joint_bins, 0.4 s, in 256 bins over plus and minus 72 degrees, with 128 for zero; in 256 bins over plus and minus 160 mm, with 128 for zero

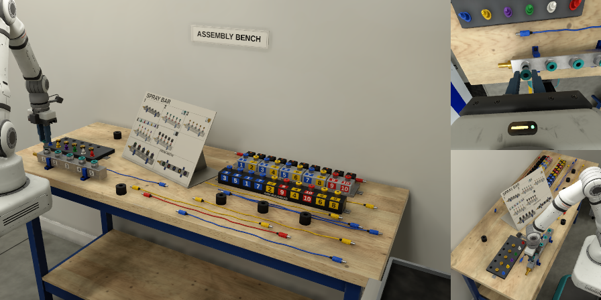R joints -30 20 127 0 32 31, 410 200 112, 0 0 -100, -2 -100 0, 24. Torso joints 547. Base. Camera -716 -1198 741, 82 43 -38, 47 -88 1

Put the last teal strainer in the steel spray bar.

128 129 128 128 127 128 42 128 128 128 128
